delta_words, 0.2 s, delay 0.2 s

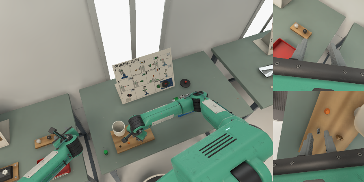R -9 1110 388, -1 100 0, -82 -1 57, 27. L -395 923 345, -57 64 52, 67 0 74, 53. Base. Camera 1180, -1 84 55, 100 1 0

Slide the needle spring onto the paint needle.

R right 1 down 25 away 2 tipaway 0 L right 0 B500500500
